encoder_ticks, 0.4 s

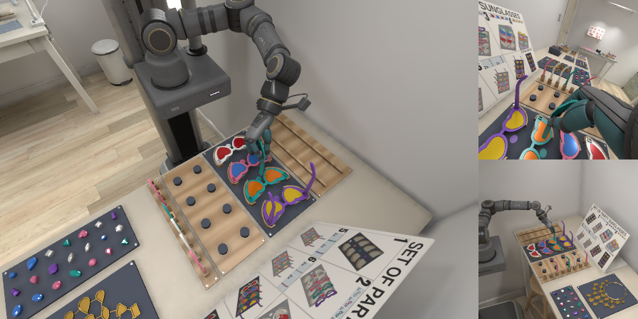R joints -78 83 -89 97 50 58 91, 543 68 966, 43 -1 -90, -2 -100 0, 0, tips 13 32 105, 14 44 106, 6 37 55. Torso joints 585. Base. Camera 799 -150 1434, -50 29 -82, 52 85 -2
1166,2998,1034,3152,2618,2705,3083,0,13,32,105,14,44,106,6,37,55,585,0,0,2048

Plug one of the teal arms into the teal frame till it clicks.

1166,3046,1038,2991,2605,2805,3220,0,14,40,102,15,37,104,6,37,55,584,0,0,2048
